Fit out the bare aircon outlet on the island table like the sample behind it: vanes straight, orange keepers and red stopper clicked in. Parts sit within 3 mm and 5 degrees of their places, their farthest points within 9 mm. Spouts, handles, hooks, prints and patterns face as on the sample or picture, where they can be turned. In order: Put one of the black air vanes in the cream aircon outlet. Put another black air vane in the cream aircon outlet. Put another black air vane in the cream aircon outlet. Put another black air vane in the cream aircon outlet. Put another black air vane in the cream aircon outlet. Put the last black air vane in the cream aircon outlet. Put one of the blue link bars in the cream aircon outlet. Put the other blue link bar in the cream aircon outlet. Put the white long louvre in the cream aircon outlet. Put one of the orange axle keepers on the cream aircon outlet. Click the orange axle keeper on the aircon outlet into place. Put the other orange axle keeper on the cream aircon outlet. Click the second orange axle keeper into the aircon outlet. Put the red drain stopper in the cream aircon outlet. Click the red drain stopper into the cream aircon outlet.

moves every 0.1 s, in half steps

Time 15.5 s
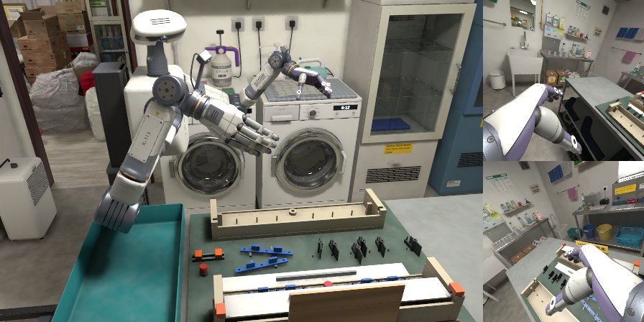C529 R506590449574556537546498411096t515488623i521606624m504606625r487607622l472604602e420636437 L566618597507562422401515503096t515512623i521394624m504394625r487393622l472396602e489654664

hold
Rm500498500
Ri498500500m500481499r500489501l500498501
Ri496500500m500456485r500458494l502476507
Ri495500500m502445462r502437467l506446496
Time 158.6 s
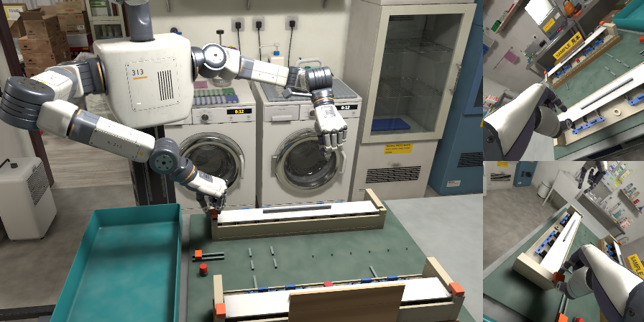C529 R477654459505600501599495514006t515529625i518556626m507545563r490543556l478542551e377570447 L556627490506599490485511598007t515469624i515438625m506457574r490460566l478461559e550604598

hold
Rt503517495
hold
hold
R500500500500502500500
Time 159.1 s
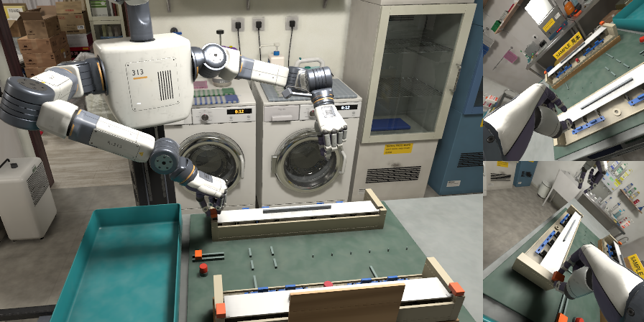C529 R477654459505600501599495514006t516529625i518556625m507545563r490543556l478542551e377570447 L556627490506599490485511598007t515469624i515438625m506457574r490460566l478461559e550604598

R500500500498506501500
R500502500495510503500
R502502499493514504500
R504504501491516503500e517482505
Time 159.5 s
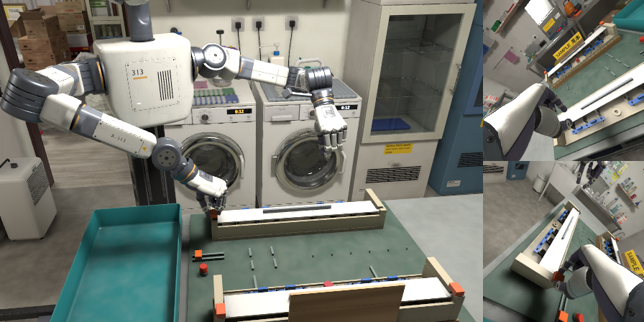C529 R477654458504600498600496509006t516529625i518556625m507545563r490543556l478542551e380566448 L556627490506599490485511598007t515469624i515438625m506457574r490460566l478461559e550604598

R506502500491518501500
R504502499494514500500
R502500499496508501500
hold
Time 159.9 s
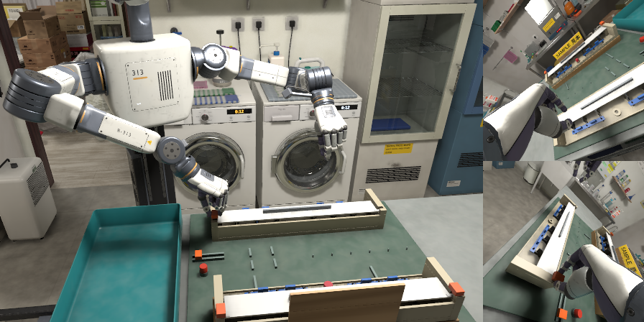C529 R477654458502600493600498500006t516529625i518556625m507545563r490543556l478542551e381566448 L556627490506599490485511598007t515469624i515438625m506457574r490460566l478461559e550604598

R500500500498502501500
hold
hold
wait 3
R502500499
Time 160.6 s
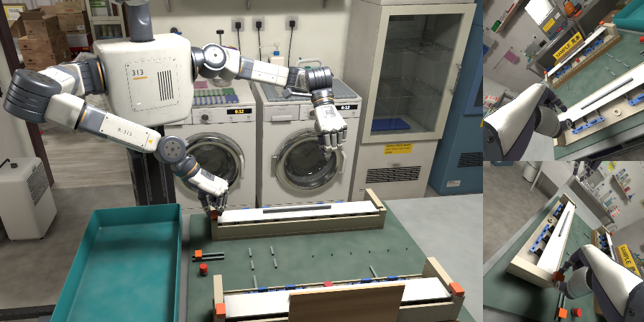C529 R477654458502600492600498499006t516529625i518556625m507545563r490543556l478542551e381567448 L556627490506599490485511598007t515469624i515438625m506457574r490460566l478461559e550604598

R502500499499498502500
R502498499498496501500t504517495
R501498498498494501500
R500502500
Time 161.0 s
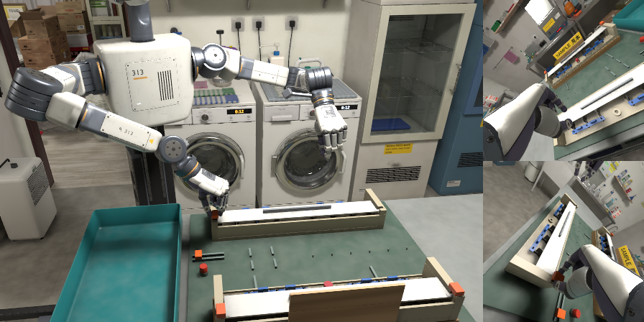C529 R478654458502600491600499501006t517529625i518556625m507545563r490543556l478542551e382566448 L556627490506599490485511598007t515469624i515438625m506457574r490460566l478461559e550604598

R500506500
R499510502
R500510500
R500510500
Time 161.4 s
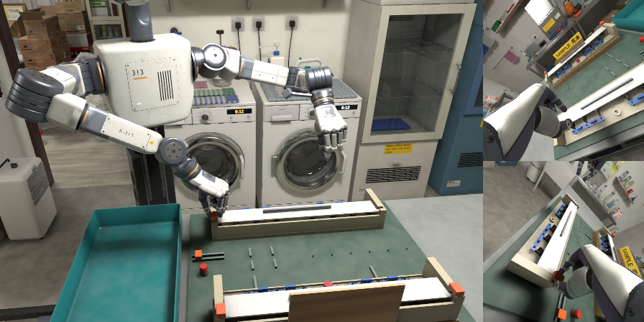C529 R478656458501600491600499502006t518529625i518556625m507545563r490543556l478542551e382567448 L556627490506599490485511598007t515469624i515438625m506457574r490460566l478461559e550604598

R502510501
hold
Rt500517495i500485494
R500502500
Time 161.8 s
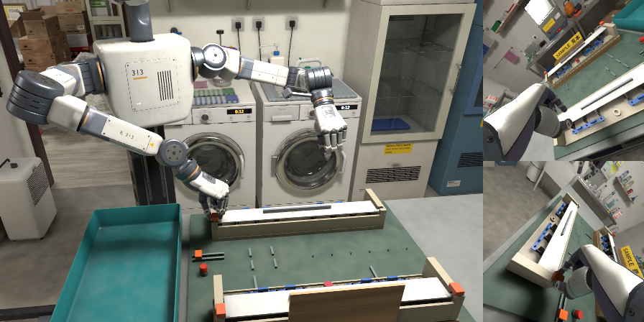C529 R478657458502600491600499502007t518528625i517556625m507545563r490543556l478542551e383568448 L556627490506599490485511598007t515469624i515438625m506457574r490460566l478461559e550604598

hold
hold
R501502498500498500500
R501502498500494500500
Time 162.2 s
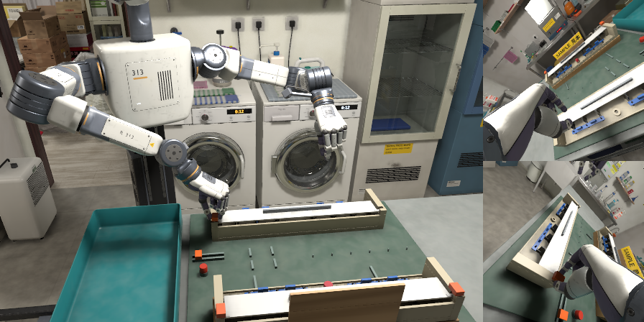C529 R478657458502600491600499503007t517529625i516556625m507545563r490543556l478542551e383568448 L556627490506599490485511598007t515469624i515438625m506457574r490460566l478461559e550604598

R501502498500492500500
R501502498500492500500
hold
hold
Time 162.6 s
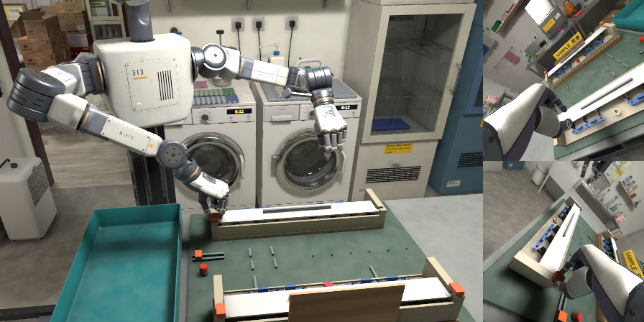C529 R478657458502600491600499507007t517529625i516556625m507545563r490543556l478542551e383566448 L556627490506599490485511598007t515469624i515438625m506457574r490460566l478461559e550604598

Re506494502
hold
hold
hold
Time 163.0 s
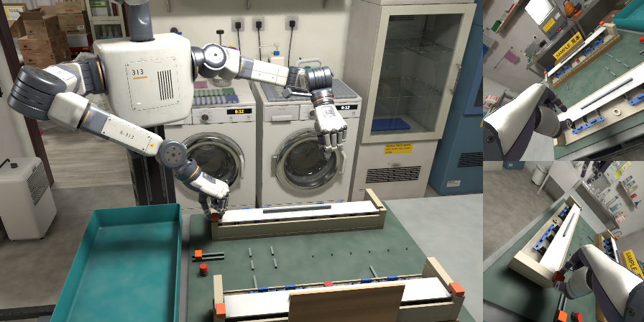C529 R478657458502600491600499507006t517529625i516556625m507545563r490543556l478542551e384565448 L556627490506599490485511598007t515469624i515438625m506457574r490460566l478461559e550604598

Rt500518495
hold
hold
Rt500509498i501493498
Rt501500500i500499500
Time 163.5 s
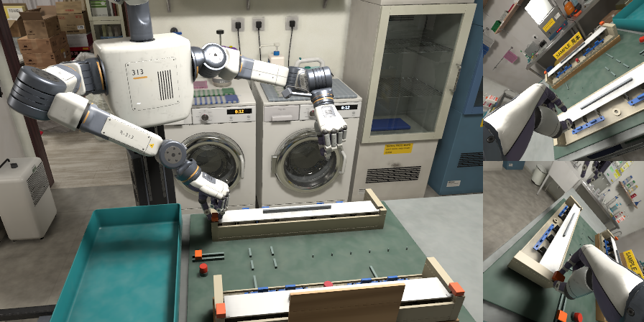C529 R478657458502600491600499507007t517528625i516557625m507545563r490543556l478542551e384565448 L556627490506599490485511598007t515469624i515438625m506457574r490460566l478461559e550604598

Rt500498500i500502500
Rt500496500i499504500
Rt499491499i499513499m500500502r500499502l500499501
Rt498492499i499513500m500497504r500497503l501498505
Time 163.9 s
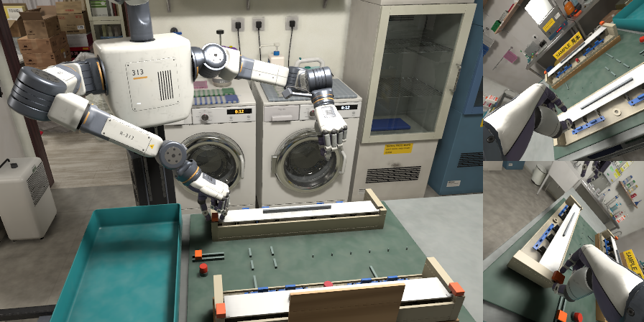C529 R478657458502600491600499507018t517522625i515565625m507545564r490542557l478541552e384566448 L556627490506599490485511598007t515469624i515438625m506457574r490460566l478461559e550604598

Rt499498499i500509500m500499507r500498506l500499503
Rt499502500m499500506r500499504l501498503
Rt499503500m499501506l501498503
R500500500504500499500t499502500m500500505r500500502
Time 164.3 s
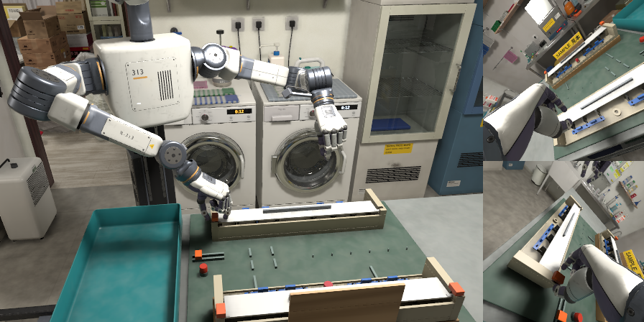C529 R478657458502600491600499507020t515522624i515571625m506543572r490540562l479539557e384566448 L556627490506599490485511598007t515469624i515438625m506457574r490460566l478461559e550604598

R496500501507500498500m500500502r500500502l500500502
R494500500512500495500m500500502r500500502l500500502e481516494
R491500501512500495500r500500502
R494500500512500495500r500500502l500500501e477528493
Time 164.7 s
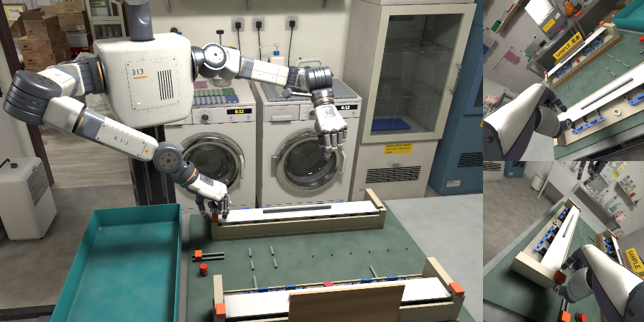C529 R477657458504600498600496507020t515522624i515571625m506543574r490540565l479538559e381568448 L556627490506599490485511598007t515469624i515438625m506457574r490460566l478461559e550604598

Rl500501501
R499500502504500499500
hold
R500500500
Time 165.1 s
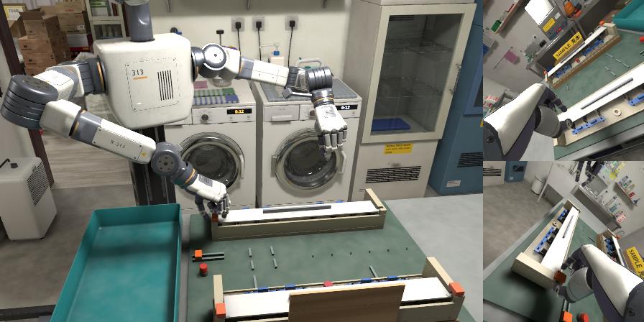C529 R477657459505600501600495507020t515522624i515571625m506543574r490540566l478539560e379570447 L556627490506599490485511598007t515469624i515438625m506457574r490460566l478461559e550604598

hold
hold
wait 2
Rt500505500i500495500
hold
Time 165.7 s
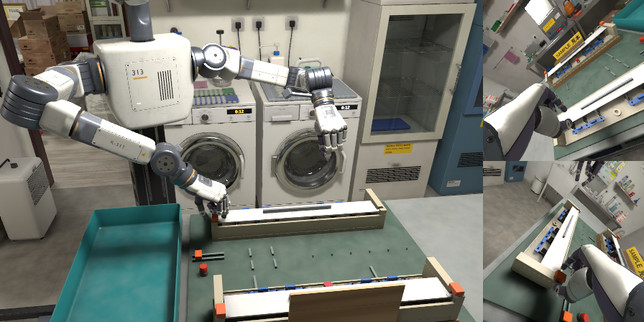C529 R476657458505600501600495507019t515523624i515571625m506543574r490540566l478539560e379570447 L556627490506599490485511598007t515469624i515438625m506457574r490460566l478461559e550604598

Rt500505500i500495500
Rt500504500i500495500
Rt500504500i500495500
Rt500504500i500495500
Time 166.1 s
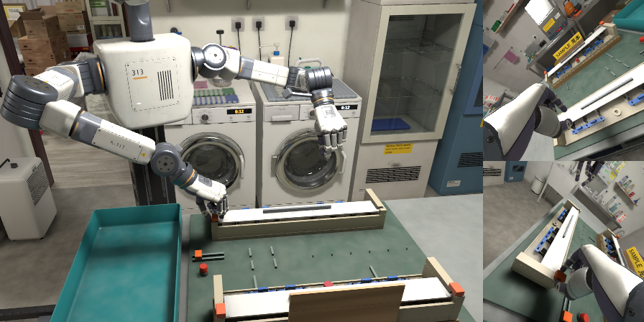C529 R476657458505600501600495507009t515529624i516564626m506543574r490540566l478539560e379570447 L556627490506599490485511598007t515469624i515438625m506457574r490460566l478461559e550604598

Rt500504500i500495500
Rt499504500i500494500
Rt500503499i500496499m500500499
R500500500t501508498i502492497m500500497r500501498l501500498
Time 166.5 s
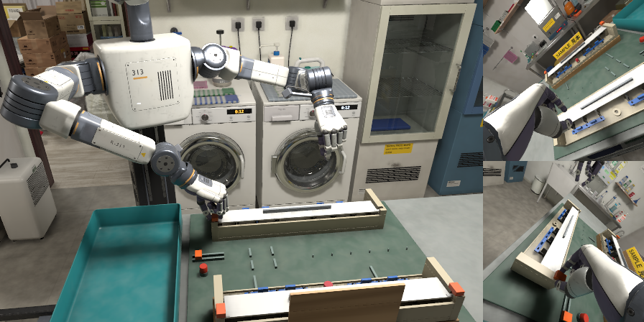C529 R477657459505600501600495507006t515531625i515561626m506543574r490540566l478539560e379570447 L556627490506599490485511598007t515469624i515438625m506457574r490460566l478461559e550604598

Rt502512496i502489495r500500497
Rm500500497r500500497l501500497
Rt501513496i501489496m500500497r500500497
R500500500500498500500m500500497r500500497l501500498
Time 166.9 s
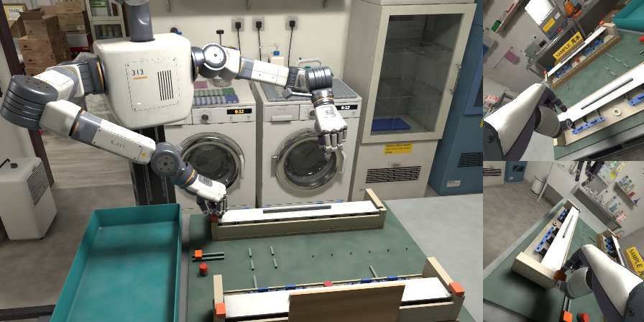C529 R476657459505600501600495507004t515532624i516560625m506544571r490540563l479539557e379570447 L556627490506599490485511598007t515469624i515438625m506457574r490460566l478461559e550604598

R500500500500496500500t501512497m500500497r500500497l500500498
R499500498500494500500
Rm500500497r500501497l500500498
hold
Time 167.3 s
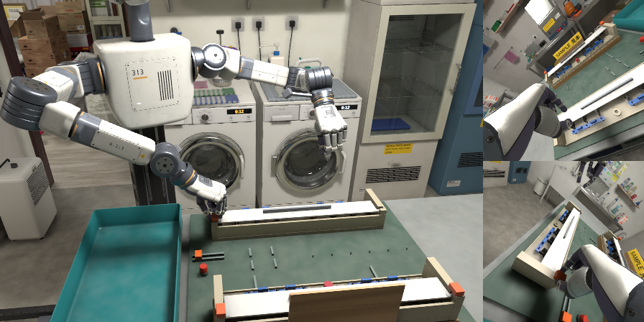C529 R476657458505600501599495510004t515532624i516560625m506544567r490540559l479539554e378571447 L556627490506599490485511598007t515469624i515438625m506457574r490460566l478461559e550604598

R500500500500498500500i502488497m500500497r500501498l500501498
hold
Rm500501498r499501498l500501498
hold
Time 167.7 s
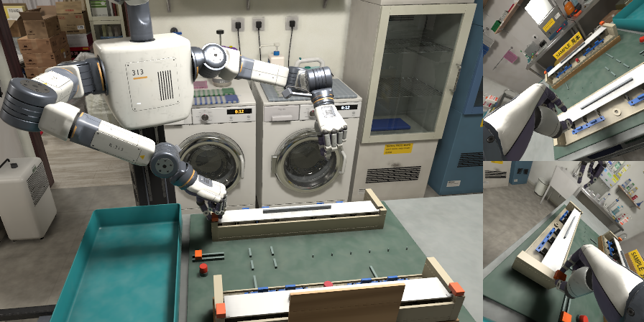C529 R476657458505600501599495511005t515532624i516560626m506544564r490541557l478540552e378571447 L556627490506599490485511598007t515469624i515438625m506457574r490460566l478461559e550604598

hold
Rt501506498i501494498
Rt500501500i499500500m500499501r500500501l500500501
Rt500498500i500502500
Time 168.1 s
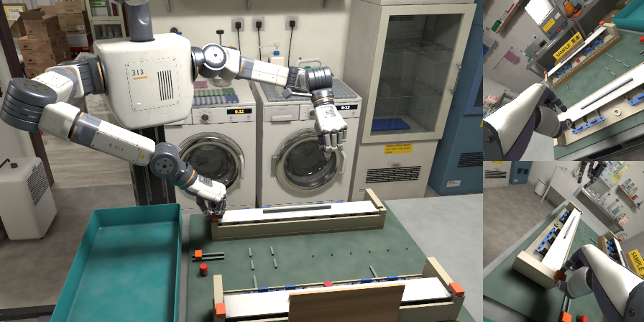C529 R476657458505600501599495511006t515532624i516561626m507545564r490542556l478541551e378571447 L556627490506599490485511598007t515469624i515438625m506457574r490460566l478461559e550604598

Rt500496500i500504500
Rt500493500i500507500m500500502r500500502l500500502
Rt500495500m500498504r500500504l501499504
Rt500498500i500503500m500500507r500499503
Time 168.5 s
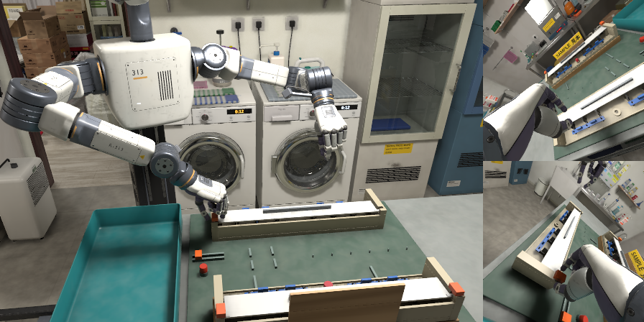C529 R476657458505600501599495511015t515525625i515568626m507543568r490541560l478540555e378571447 L556627490506599490485511598007t515469624i515438625m506457574r490460566l478461559e550604598

Rr500498504l500500503
Ri500499499r500498503l500500502
Rm500500502r500499503
R500496500m500500502r500500502l501500502
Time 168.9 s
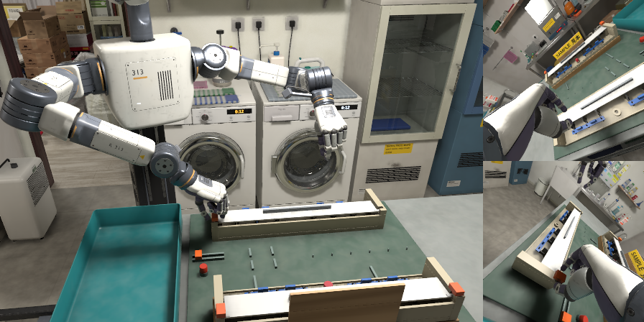C529 R476657458505600501599495511014t515526625i516568625m507543573r490539564l478540558e378571447 L556627490506599490485511598007t515469624i515438625m506457574r490460566l478461559e550604598

R500490500
R500482500r500501501l500500501
R500474500r500501501l500499501
R500470500r500501501
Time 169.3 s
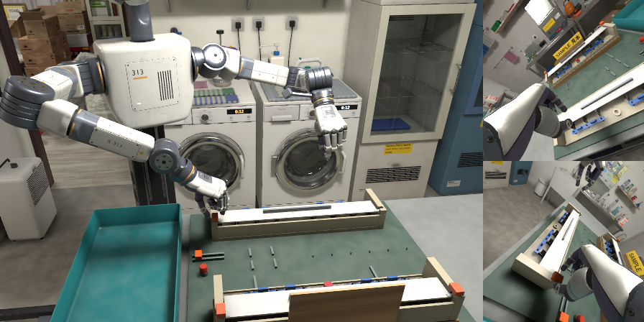C529 R476653458505600501599495511015t515526625i516568625m507544574r490540565l478539559e377570447 L556627490506599490485511598007t515469624i515438625m506457574r490460566l478461559e550604598

R500474500
R500484500
R500492500
hold
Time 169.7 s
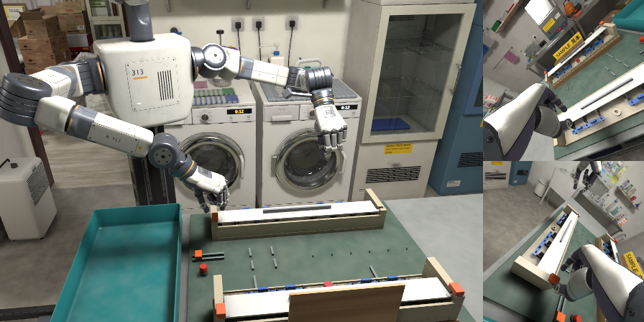C529 R476650458505600501599495511015t515526625i516568625m507544574r490540566l478539560e376568447 L556627490506599490485511598007t515469624i515438625m506457574r490460566l478461559e550604598

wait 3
Rt504502500i499504501m500500502
Rt527513497i499521501m499500514r500499507l501500501
Rt546533485i501550491m497529546r499507532l500501516
Rt545550469i508560479m495581544r494547553l492522540
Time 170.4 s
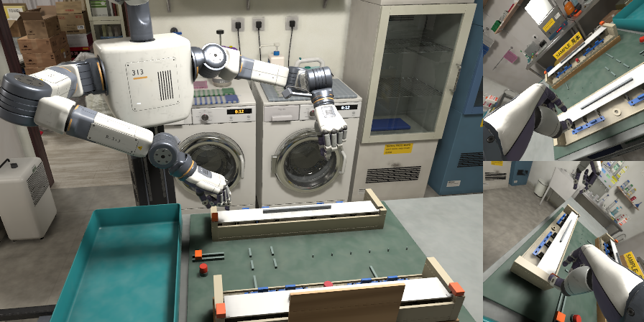C529 R476650458505600501599495511015t543539622i515592626m505546595r489539578l479538564e376568447 L556627490506599490485511598007t515469624i515438625m506457574r490460566l478461559e550604598

Rt520558458i509545478m497601514r494592532l482563536
Rt496548462i508523484m501575485r494590500l479575511
Rt487528479i505509492m503530482l489555489
Rt493509493i502500501m502506495r499515491l497521488
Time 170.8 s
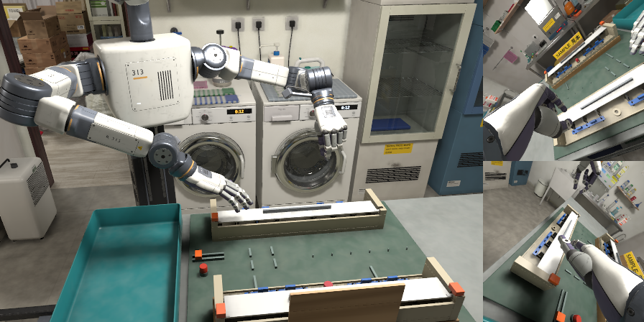C529 R476650458505600501599495511026t562601575i525638603m504647609r483636606l459612595e376568447 L556627490506599490485511598007t515469624i515438625m506457574r490460566l478461559e550604598

Rt497493507i496481515m500481511r500495504l501504497
Rt494478513i491448526m499433515r502456517l503480511
Rt482465512i492422519m501405483r505414497l511443508
Rt470456501i497436507m502424457r506417460l516427478
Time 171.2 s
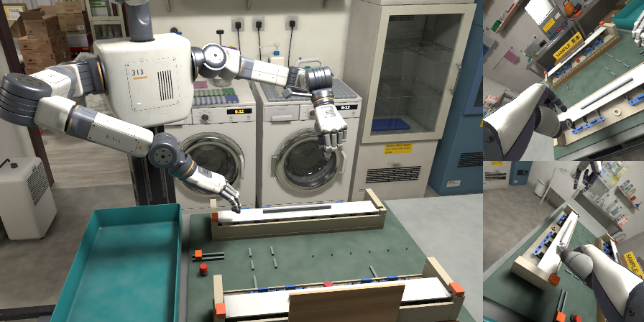C529 R476650458505600501599495511000t550582588i516589628m503578621r485588620l465590603e376568447 L556627490506599490485511598007t515469624i515438625m506457574r490460566l478461559e550604598

Rt472463495i500464498m503466457r505451451l513447460
Rt482479494m501493480l509481464
Rt491490498m500498493r501498491
Rt498498498i500497499m500500495r501500494l501501494
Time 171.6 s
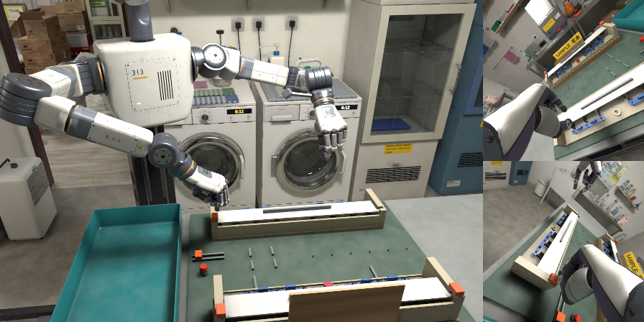C529 R476650458505600501599495511000t524547583i516554626m506544579r490540572l478538563e376568447 L556627490506599490485511598007t515469624i515438625m506457574r490460566l478461559e550604598

R500502500498502499500t498497497i500497499m500500496
R498504499494502500500i501495499r500501496
R498508501491504501500
R498510501489504503500t499500500
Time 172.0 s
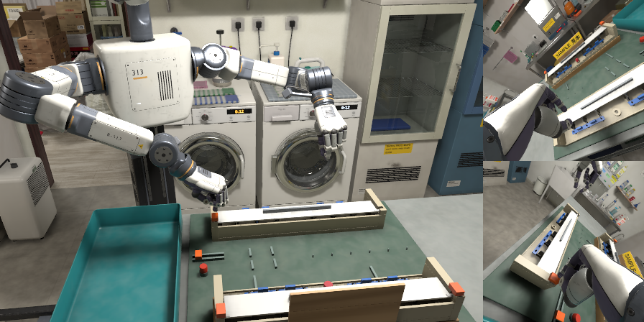C529 R476651458505600499599495510000t522544580i517550625m506544574r490540566l478539560e377566447 L556627490506599490485511598007t515469624i515438625m506457574r490460566l478461559e550604598

R499514502491504501500e508502500
R499518502494502500500e503522497
R498522499e497530495
R499522498
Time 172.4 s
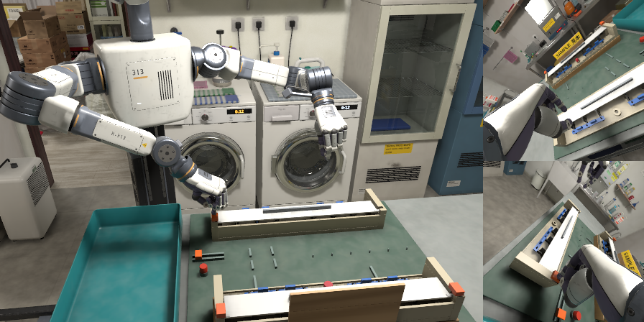C529 R476654458504600493600496508000t521544580i518546624m506544574r490541566l478539560e378568447 L556627490506599490485511598007t515469624i515438625m506457574r490460566l478461559e550604598

R501522498
R498530499
R496536499i499502501
R495542496
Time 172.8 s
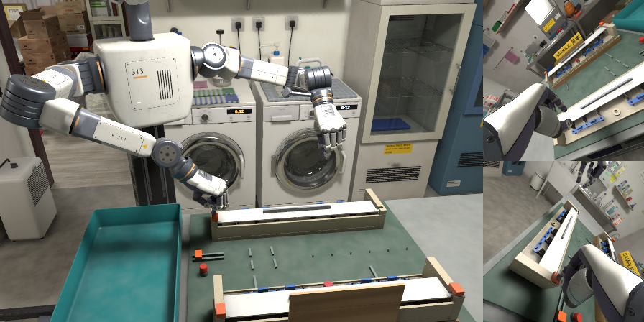C529 R477654459506600493600495508000t521544580i518543623m506544574r490541566l478539560e378570447 L556627491506599490485511598007t515469624i515438625m506457574r490460566l478461559e550604598

R493544496
Ri499507502
Ri498509503
Ri498511504
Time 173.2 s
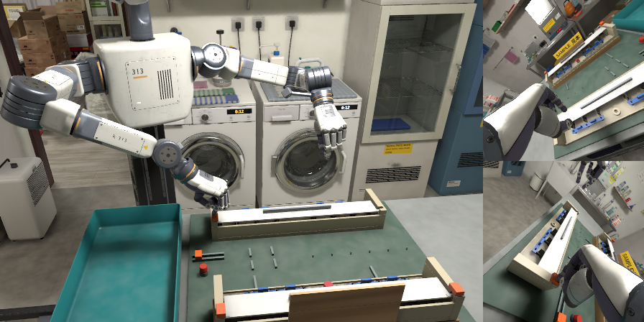C529 R478655459507600493599494508000t521544580i518541622m506544574r490541566l478539560e378571447 L556627491506599490485511598007t515469624i515438625m506457574r490460566l478461559e550604598

Ri498512505
hold
R489534496i497513504
R490524497i498512504
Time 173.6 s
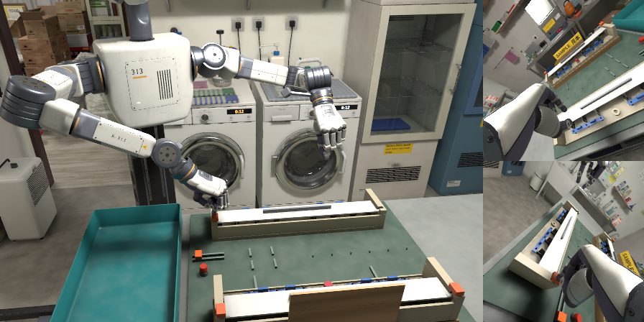C529 R477655459506600493600494508000t521544580i518543623m506544574r490541566l478539560e378570447 L556627491506599490485511598007t515469624i515438625m506457574r490460566l478461559e550604598

R495510496
R497494497i498511503
R499482498506500502500i498512503
R502472499509500499500
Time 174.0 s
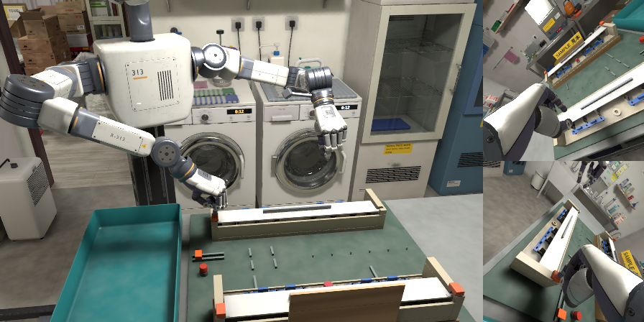C529 R476653458504600494600496508000t521544580i517551626m506544574r490541566l478539560e377569447 L556627490506599490485511598007t515469624i515438625m506457574r490460566l478461559e550604598

R504470499511500497500i500499500
R502478501509500499500i501496499e498492501
R500490500506500500500
R500498500i500497499
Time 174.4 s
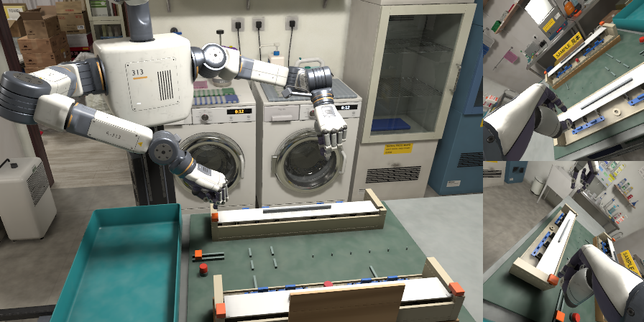C529 R476649459505600500600495508000t521544580i517549625m506544574r490541566l478539560e376567447 L556627490506599490485511598007t515469624i515438625m506457574r490460566l478461559e550604598

hold
hold
hold
Rt500500502i499503501
Rt499498518i498517504
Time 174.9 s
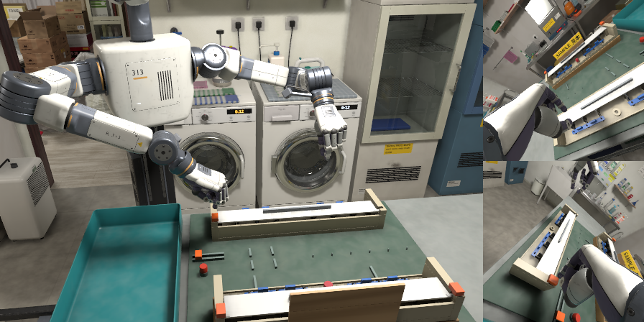C529 R476649459505600500600495508000t521544581i517548625m506544574r490541566l478539560e376567447 L556627490506599490485511598007t515469624i515438625m506457574r490460566l478461559e550604598

Rt497481538i497538504
Rt496458540i499544500
Rt496448523i500540495l501500500
Rt498463506
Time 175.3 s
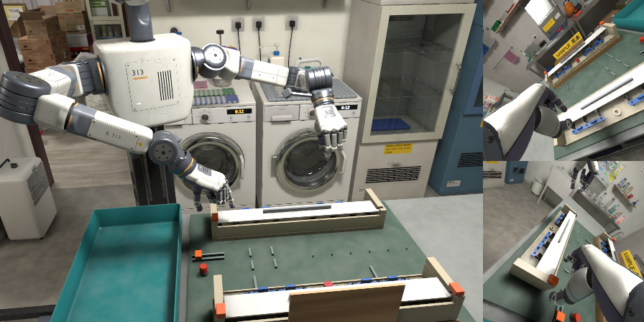C529 R476649459505600500600495508057t516499625i515600625m506544574r490541566l478539560e376567447 L556627490506599490485511598007t515469624i515438625m506457574r490460566l478461559e550604598

Rt499482498
Rt499494498
hold
Rt500513501i500483502
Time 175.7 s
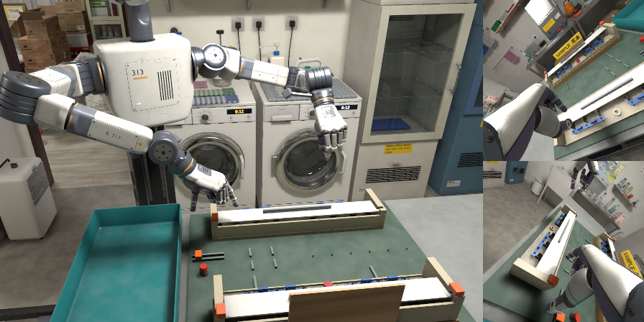C529 R476649459505600500600495508071t515489623i515606623m506544574r490541566l479539560e376567447 L556627490506599490485511598007t515469624i515438625m506457574r490460566l478461559e550604598

Rt500517501i500482502
Rt500515501i500485501
Rt500513500i500489500
Rt500514500i500489500
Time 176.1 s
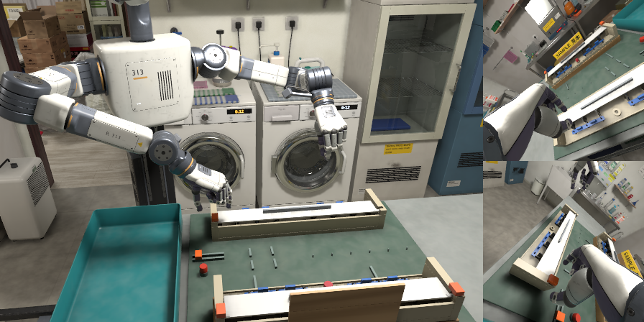C529 R476649459505600500600495508039t515509624i515583626m506544574r490541566l479539560e376567447 L556627490506599490485511598007t515469624i515438625m506457574r490460566l478461559e550604598

Rt500514500i500489500
Rt500511500i500488500
Rt500509500i500495500
Rt500501500i500494500
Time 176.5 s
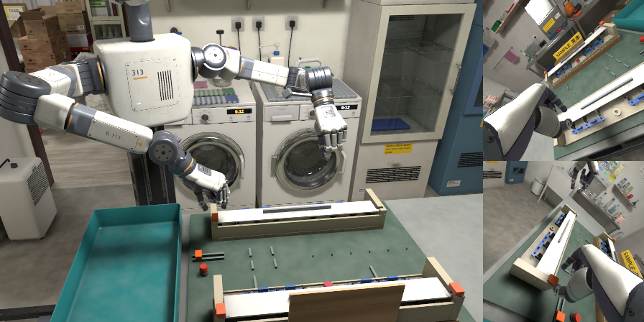C529 R476649459505600500600495508019t515523624i515572626m506543574r490541566l479539560e376567447 L556627490506599490485511598007t515469624i515438625m506457574r490460566l478461559e550604598

Rt500502500i500496500
Rt500502499i500495499
Rt501516496i502484495m500500498r500500498l500500498
Rt500504499i500494499m501500500r500499500l500500499
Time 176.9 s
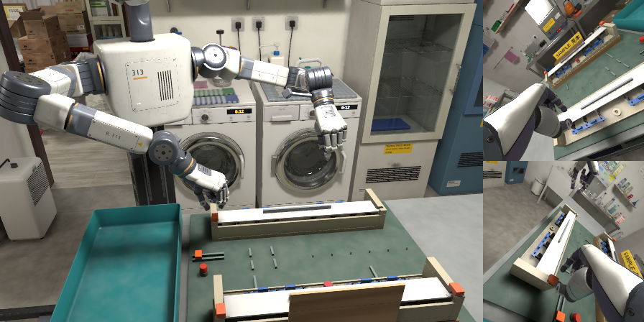C529 R476649459505600500600495508005t516531622i516560623m506543573r490541565l479539559e376567447 L556627490506599490485511598007t515469624i515438625m506457574r490460566l478461559e550604598

Rt501512497i502488497m500500498r500500498l500500498
Rt499493502i498508502m500500501r500500501l500500501
Ri499509502
Rm500500502
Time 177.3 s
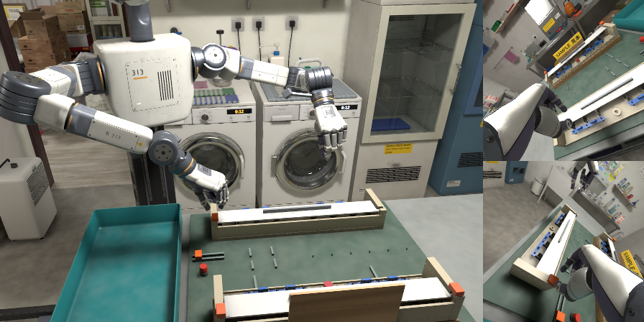C529 R476649459505600500600495508012t515527624i515566625m506543574r490540566l478539559e376567447 L556627490506599490485511598007t515469624i515438625m506457574r490460566l478461559e550604598

Rt500497501
hold
hold
R500508500
R500518500
